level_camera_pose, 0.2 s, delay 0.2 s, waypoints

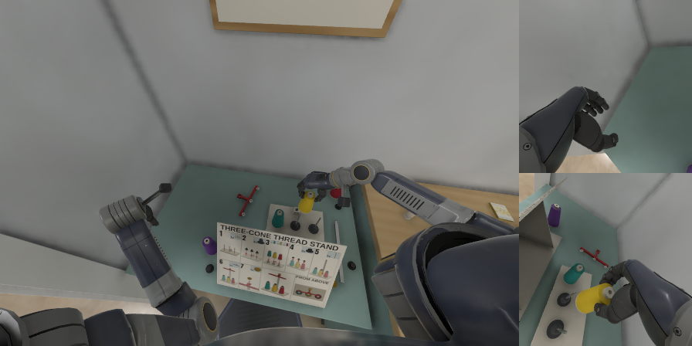R 192 580 345, 0 100 1, -88 0 47, 33, tips 15 21 124, 24 69 126, 6 70 125, -10 42 56, -22 42 51. L -379 567 255, 0 100 0, 76 0 -65, 50, tips 15 -15 124, 21 -79 126, 4 -79 125, -12 -80 122, -27 -82 109. Base. Camera 823, 0 78 62, 100 0 0
R548645336500600501412500547033t500500500i500500500m500500500r500500500l500500500 L405642314500600500576500435050t500500500i500500500m500500500r500500500l500500500 B500500500

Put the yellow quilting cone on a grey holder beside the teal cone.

R543644329500600500407500536019t502519495i499490497m500490497l501499501 L405642314500600500575500434050 B501500500
